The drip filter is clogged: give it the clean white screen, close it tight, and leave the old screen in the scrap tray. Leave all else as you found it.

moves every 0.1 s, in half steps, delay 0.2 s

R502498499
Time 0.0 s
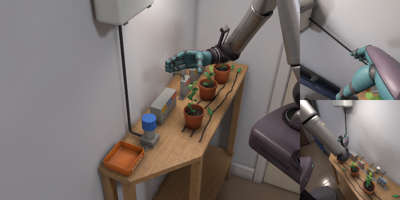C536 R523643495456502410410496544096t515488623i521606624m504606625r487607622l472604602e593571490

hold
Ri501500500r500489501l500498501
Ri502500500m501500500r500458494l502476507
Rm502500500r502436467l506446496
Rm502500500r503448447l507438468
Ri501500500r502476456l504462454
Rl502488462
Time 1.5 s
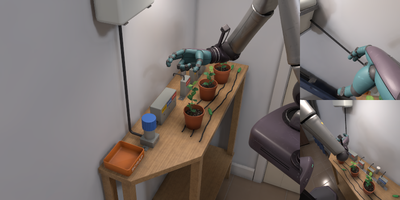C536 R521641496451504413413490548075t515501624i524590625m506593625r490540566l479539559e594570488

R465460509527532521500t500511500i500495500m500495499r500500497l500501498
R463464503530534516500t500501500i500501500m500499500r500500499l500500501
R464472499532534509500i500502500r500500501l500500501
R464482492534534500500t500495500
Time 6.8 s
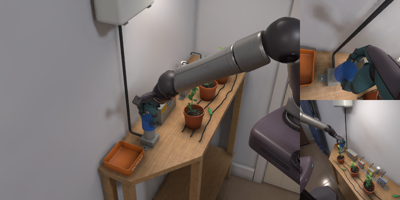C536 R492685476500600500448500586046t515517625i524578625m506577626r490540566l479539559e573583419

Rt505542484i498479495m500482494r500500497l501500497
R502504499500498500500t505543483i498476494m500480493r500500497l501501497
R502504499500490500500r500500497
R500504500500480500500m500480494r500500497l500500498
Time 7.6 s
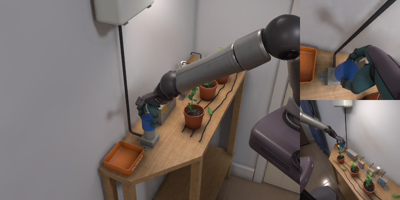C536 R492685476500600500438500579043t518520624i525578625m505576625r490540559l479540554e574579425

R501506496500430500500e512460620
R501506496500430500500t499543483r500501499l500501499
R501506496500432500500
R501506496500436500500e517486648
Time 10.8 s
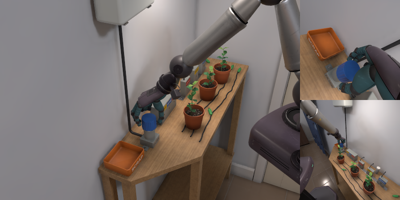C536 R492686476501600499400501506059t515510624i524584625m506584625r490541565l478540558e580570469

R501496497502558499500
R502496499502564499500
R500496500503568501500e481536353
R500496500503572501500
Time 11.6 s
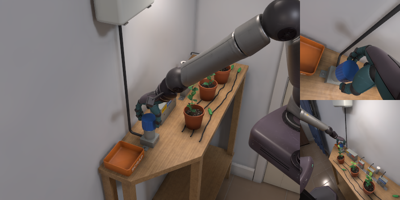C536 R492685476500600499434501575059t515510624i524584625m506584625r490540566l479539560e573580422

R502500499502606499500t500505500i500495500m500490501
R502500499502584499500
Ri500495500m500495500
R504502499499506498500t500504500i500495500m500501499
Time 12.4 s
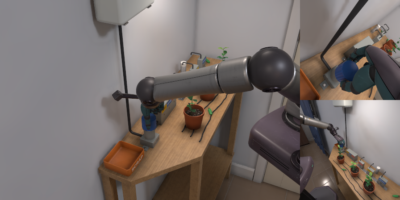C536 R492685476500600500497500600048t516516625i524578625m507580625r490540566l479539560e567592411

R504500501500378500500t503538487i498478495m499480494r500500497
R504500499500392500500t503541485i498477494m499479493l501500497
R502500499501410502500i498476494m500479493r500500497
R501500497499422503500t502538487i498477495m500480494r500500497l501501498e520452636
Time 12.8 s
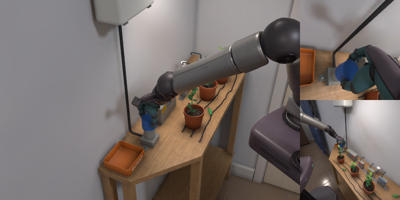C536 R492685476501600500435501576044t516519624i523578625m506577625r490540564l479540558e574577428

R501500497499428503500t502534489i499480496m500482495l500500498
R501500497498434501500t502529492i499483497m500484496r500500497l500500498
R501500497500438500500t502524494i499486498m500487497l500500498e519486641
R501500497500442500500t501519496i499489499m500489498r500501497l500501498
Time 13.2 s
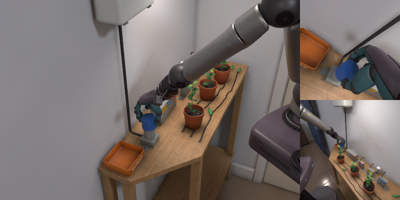C536 R492685476501600500408501540044t515518624i524577625m506577625r490540561l479540555e578570451

R503500497500442500500t501516497i499490499m500491498l500501498
R503500497498438501500t501515498i499491499m500492499r500501498l500501498e522518644
R504500499498430501500t502517497r500501498l500501498
R503500497498426501500t503522496i499488498m500489498e518540637
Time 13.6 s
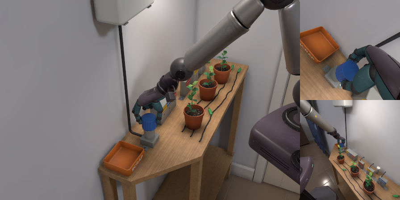C536 R492685476501600501400501506045t514517624i524577625m506577625r490541558l478541553e581570474

R503498497498420501500t503527494i499486498m500487497r499501499
R503498497498400501500t503529493i499485497r499502499
R503498497496382501500e489592633
R504498499496376501500t504528493i499487497
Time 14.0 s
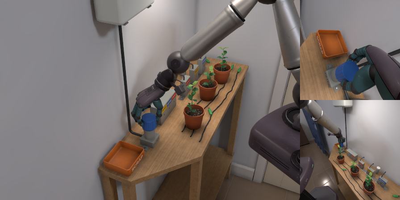C536 R492685476501600501407501464044t514517624i523576625m506576625r490542556l478542551e584578496

R504498499498384501500t504526494i499488498m500489497
R503498497498406501500t504525494
R503498497498432501500t502518497i499492499m500493498
R503498497497460499500t500505500i500498500m500498500
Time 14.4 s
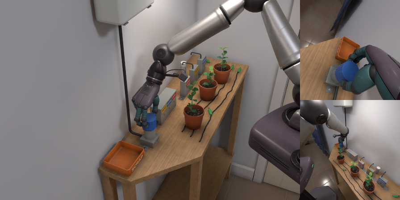C536 R492685476500600501451501413044t514516624i524576625m506576625r490543556l478542551e579593511

R503498497499480498500t499499500i500501500m500502500
Rt499497500i500503500m500504500
R504500499t499496500i500506500m500506500
Rt500495500i500507500m500506500r500499502l500500503
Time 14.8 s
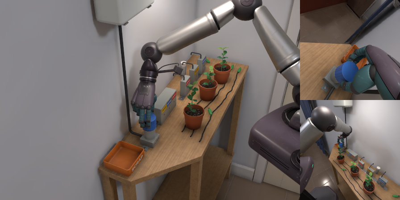C536 R492685476500600500473500404048t515513625i524576625m506577625r490543556l478542551e575597512

Rt501497500r500498506l500499504
Rt501499500i500502500r500498504l501498506
R503498501501504502500t501501500m501501500r500498506l501499503
R504498499501518502500r500499505l500500502
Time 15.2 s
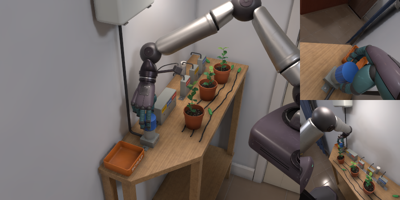C536 R492685476501600500474500403059t515509625i524583625m506583625r490541559l478541554e575597512

R504498499500538500500l500500502
R504498499500566500500
R503498501500592500500r500500502
R503498501500614500500l501500501
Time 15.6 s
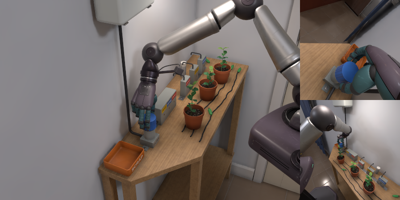C536 R492685476500600500461500408059t515510625i524583625m507583625r490540565l478540558e579593511

R504498501500624500500
R504498499501614502500l501499501
R503498501501598502500
R503498501503584501500
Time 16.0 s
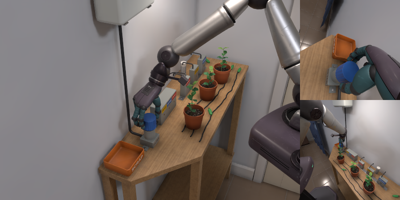C536 R492685476502600500413501450059t515510625i524583625m507583625r490540566l479540559e584578496

R501496502503574501500
R502494499503566501500e481472359
R502494499501560502500
R503496501501558502500
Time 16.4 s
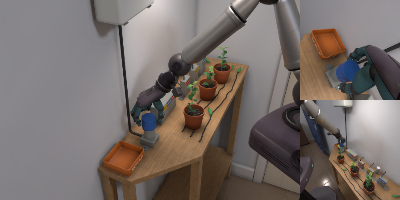C536 R492686476501600500400501498059t515510625i524583625m507583625r490540567l479539559e581570473

R502498499500558500500e478504358
R501498497502560499500
R501498497502564499500e479528352
R500496500502570499500e482538355
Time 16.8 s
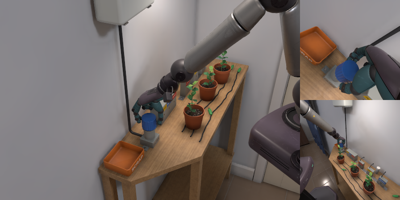C536 R492685476500600499405501533059t515510625i524583625m507583625r490540567l479539559e577570450

R500496500502574499500
R503498501502590499500e476566363
R502498499502608499500
R502498499504620499500
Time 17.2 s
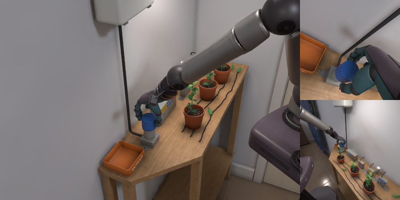C536 R492685476500600499426501568059t515510625i524583625m507583625r490540567l479539559e574577427

R501498497504618499500t500502500i500498500m500498500
R501500497502600499500t500510500i500495500m500495500
R502502499500578500500
R503502501499538498500t500504500i500495500m500495500
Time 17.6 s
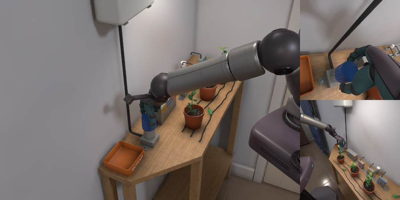C536 R492684476500600500485500599057t515511625i524582625m507583625r490540567l479539559e567593411

R503500501499496498500t500499500i500495500m500495500
R503500501499452498500t501501500i500499500m500499500
R504500501500420500500t502520496i499492499m499492498r500501498l500500499
R504500499500394500500t503537489i499485497m499486495r500500497l500500497
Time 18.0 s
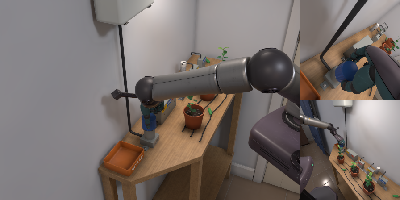C536 R492685476500600500504500600048t515515625i524577626m507578625r490540567l479539559e565595411

R504500501500376500500t503544484i498480495m499481493l501500497
R503500501500382500500t502540486m500482494r500500497
R503500501501398502500t502538487m500481495r500500497l501501498
R503500501501414502500t501535489i498482496m500483495l500500498
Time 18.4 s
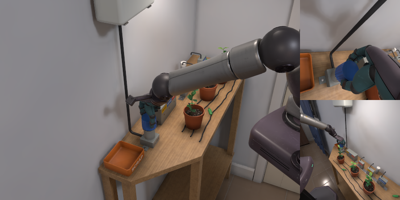C536 R492685476501600500445501584043t516519624i524577625m506577625r490540564l479539557e573580423

R503500501498424501500t500528493i499486498m500486497r500500497l500500498e519454641
R503500501498430501500t499522495i499489499m500489498l500500498
R503500501500436500500t498518496i499491499m500491498r500501497l500501498
R503500501500440500500t498515497i499493499m500493499r500501497l500501498e519488641
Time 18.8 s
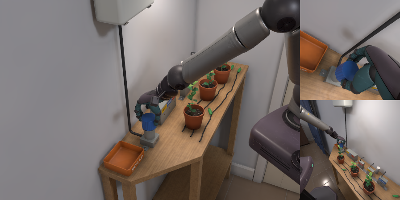C536 R492685476501600500411501546044t516518624i524577625m506577625r490540561l479539554e577571446

R503500501500442500500t498513498l500501498
R503500501498442501500t499517497i499492499m500491499r500501498e519510641
R503500501498436501500t500524494i499489498m500489497l500501499
R503500501498430501500t501527494i499488498m500487497r500501499e520534643
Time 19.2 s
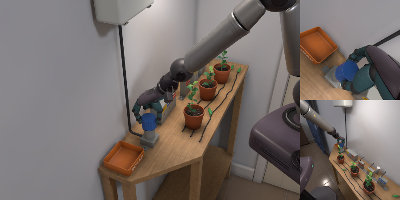C536 R492685476501600501401501512045t514517624i524576625m506577625r490541557l478541552e581569469

R503500501498426501500r500501499
R503500501498414501500t502528493i499487498r500502499e510558633
R503498501497394499500t501527494i499488498
R501498502496378499500t501526494m500488497
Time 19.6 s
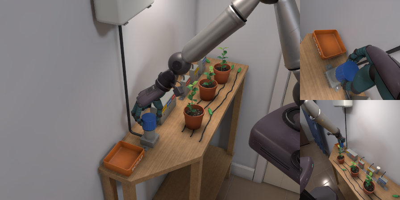C536 R492685476500600501404501472044t514517624i524576625m506577625r490542556l478542551e584576492

R501498502496376499500t501525494i499489498
R503498501496390501500t501524495i499491499m500490498
R503498501498414501500t501522496
R503498501498442501500t500513498i499495499m500495499
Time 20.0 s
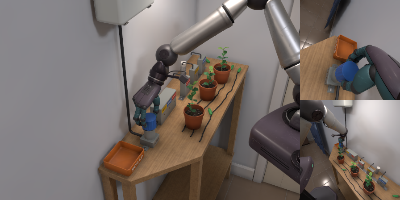C536 R492684476500600501443501418044t514517624i524575625m506577625r490543556l478542551e580591510

R502498499500468500500t500501500i500499500m500499500
R502500499500492500500t500498500i500502500m500502500
R502500499499518498500t499496500i500504500m500504500
R503500501499544498500t499493500i500507500m500508500r500499502l500499501
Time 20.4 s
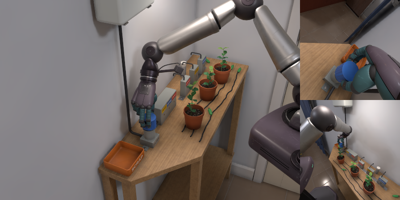C536 R492684476499600500473500404046t515515625i524576626m506577625r490543556l478542551e576596512

R503498501500574500500m500505500r500498504l501498503
R504498499500600500500t501497500r500497505l501498505
R504498499501620502500t501500500i499501500r500499506
R504498499501622502500t501501500
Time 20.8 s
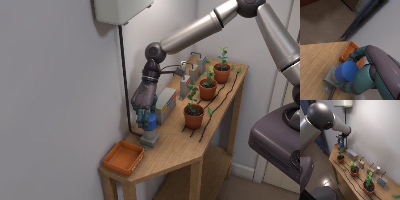C536 R491685476501600500447501415060t514509625i524583626m506584625r490542559l478540553e581589509

R504498501501610502500t500501500r500500503l500500502
R503496501501592502500r500500502
R503498501501582502500r499500502l500500502
R502496499501572502500l500500502e480462357
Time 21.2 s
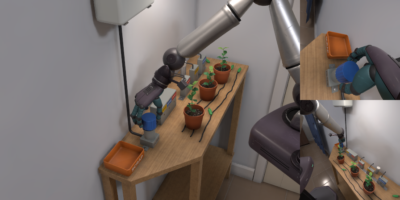C536 R492685476501600500405501468059t515510625i523583626m506584625r491541564l479539557e584575489

R502496499501566502500r500500502
R502494499502560499500e479486360
R502496499502558499500
R502496499502556499500
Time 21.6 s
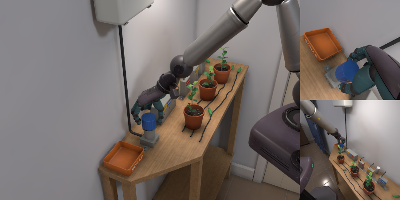C536 R492685476500600499401500510059t515510625i523583626m506584625r490541566l478539559e580569466

R502498499502560499500e479520354
R502498499502566499500e480532355
R502496499502572499500
R502498499502578499500
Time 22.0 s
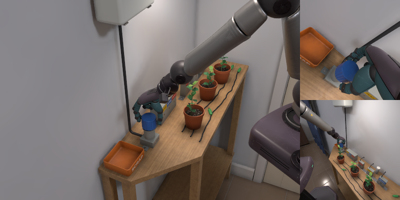C536 R492685476500600499410501544059t515510625i523583626m506584625r490541566l478539559e577571443

R502498499502598499500e473574362
R500498500502616499500
R500496500504622499500
R501498497504614499500t500506500i500493500m500495500
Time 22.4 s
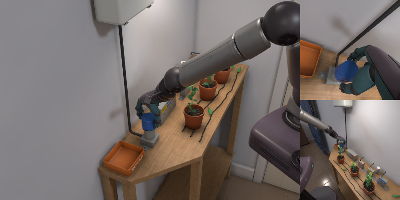C536 R492685476500600499442501581059t515510625i523583626m506584625r490541566l478539559e573582420

R503500497502592499500t500510500i500490500
R504502499500564500500t500505500i500495500m500495500
R504502501499522498500t500504500i500500499m500495500
R504502501499480498500t500498500m500495500
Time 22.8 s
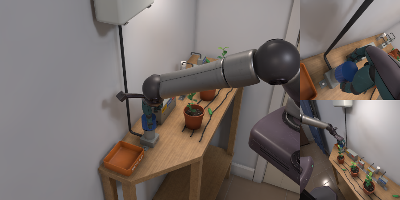C536 R491684476499600500502500600048t515516625i524578626m506580626r490541566l478539559e565595410

R504500501499438498500t501509498i499494499m500496499r500500499
R503500501500408500500t502526494i499485498m500489497r500500497l501500498
R502500499500384500500t503541486i498478496m499483494
R502500499500376500500t503543485i498478495m499481494r500500497l501501497
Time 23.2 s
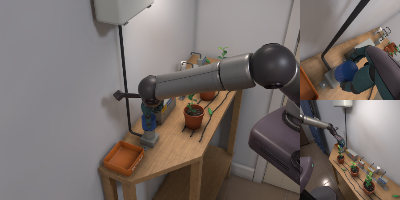C536 R492684476500600500488500599046t515516624i524577625m506577625r490541566l478539559e569590413

R502498499500388500500i498478495m500481494r500500497
R502498499498406501500t503538487i498479495m500482494l500500498
R502500499498420501500t502533491i498482497m500485496r500500497l500500498e519448633
R502500499498428501500t501524494i498486498m500489497l500500498
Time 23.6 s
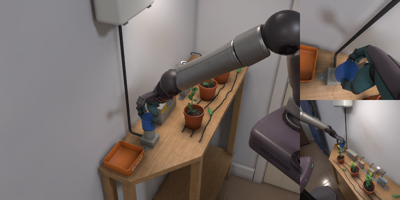C536 R492684476501600500428500570043t515518624i525576625m506576625r490541562l479540556e575575432

R502500499501434502500t501518496i498489498m501492498r500500497l500501498
R504500499500438500500t501513498i499492499m501494499l500501498e518482639
R504500499500442500500t501511498i499493499m501496499r500501497l500501498
R504500499498442501500t501514498i499492499m500494499l500501498
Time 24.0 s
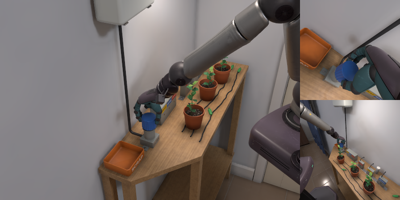C536 R492684476500600500406500534044t514517624i524576625m506577625r490541559l479540553e579569454

R504500499498440501500t501521496i498488498m500491498e520514643
R504500499497434499500t502529493i498484497m500487497r499501499
R502500499497428499500t503531492i498483497m500486496e517536633
R502500499497422499500t503530492r499501499
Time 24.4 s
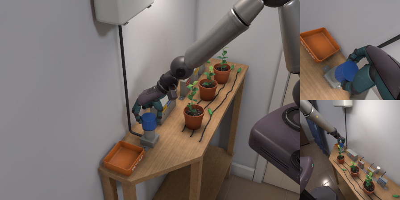C536 R492684476500600501400500500044t514517624i524576625m506577625r491541557l478542551e582571478

R502500499497406499500t503529493i498484497m500487497r500501499
R504498499498386501500t503527493i498486497m500488497
R504498499498376501500t503525495i498487498m500490498
R504498501498380501500t503523495i499489498m501491498
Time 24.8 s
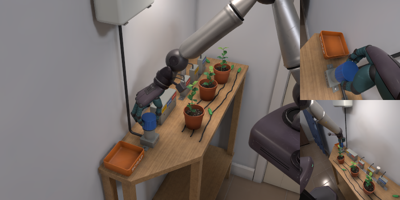C536 R492684476500600501412501453044t514517624i524575625m506576625r490543556l478542551e584580500

R503498501498402501500t503521496i499490498m501492498
R503498501500426500500t502517497i499491499m501494498
R504498499500454500500t500507499i499496499m500497499
R504500499500476500500t499499500i499500500m499500500
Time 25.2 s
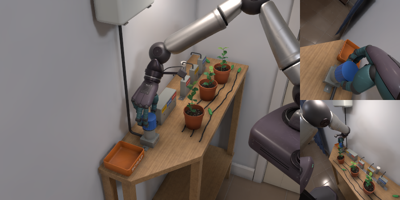C536 R492684476500600500459500409044t515517624i524576625m506576625r490543556l478542551e578595512

Rt499497500i500502500m499502500
Rt499496500i500504500m500505500
Rt500493500i500508500m501508500r500499504l500499503
Rt500495500i500506500m501506500
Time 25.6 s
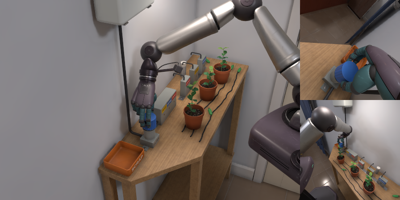C536 R492684476499600500474500403049t514514624i524578625m505578625r490543556l478542551e576597513

Rt501498500i500503500m501502500r500498507l501498506
hold
R502498499500512500500r500500503l500500503
R502498499500530500500t500501500r500500502l500500502
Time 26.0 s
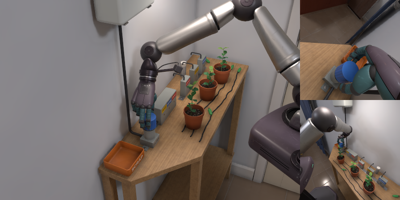C536 R492684476500600500474500403060t515509624i524584625m506584625r490541562l479540556e576597513

R504498499500558500500r500500502l500500502e531452478
R504498499500586500500
R504496499500610500500r500500502
R504498499502624499500
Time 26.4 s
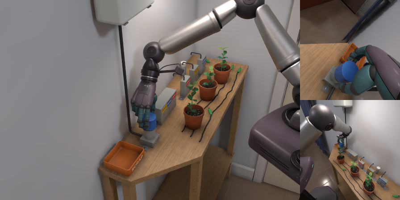C536 R492684476500600500454500411059t515510624i524584625m507583625r490541565l478540559e580590510

R504498501500618500500
R503498501501604502500
R503498501501588502500
R503498501503578501500e483456359
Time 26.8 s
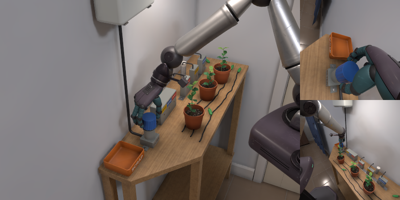C536 R492684476501600500408501460059t515510624i524584625m507583625r490541566l478540559e584576492

R502496499503570501500
R502496499503562501500
R501494497500558500500e480492362
R501496497500556500500
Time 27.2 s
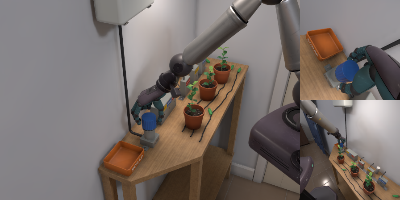C536 R492685476501600500400501506059t515510624i524584625m507583625r490541566l478540559e581569468

R502498499502558499500e479514360
R502498499502564499500
R502496499502570499500e480536357
R502496499502574499500
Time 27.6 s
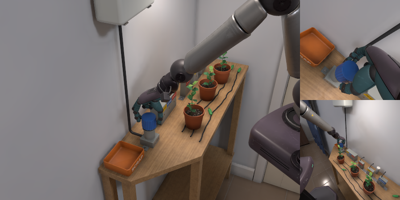C536 R492685476500600499408501539059t515510624i524584625m507583625r490541566l478540559e577571446

R502498499502588499500e476560365
R500498500502608499500
R500498500502620499500
R501498497504622499500t500501500i500499500m500499500
